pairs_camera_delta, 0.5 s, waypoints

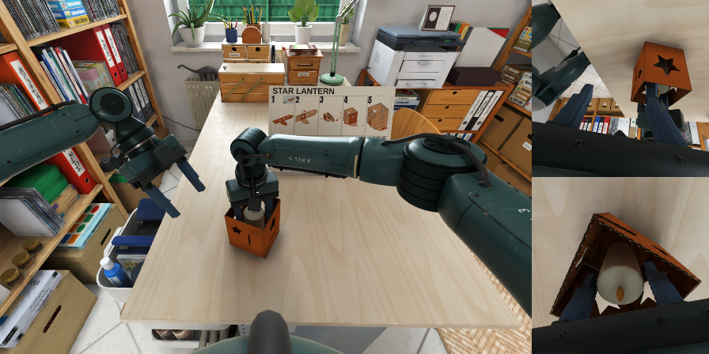R -30 100 594, 0 76 65, -94 22 -25, 62. L -163 44 485, 52 78 35, 43 -59 68, 70. Base. Camera 550, 0 -76 -66

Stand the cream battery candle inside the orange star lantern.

R: position x=+0 y=-14 z=-12 rotation rx=+0.0 ry=+0.0 rz=+0.0 grip=+2 | L: position x=+0 y=+0 z=+0 | base forward=+0 left=+0 turn_left=+0.0
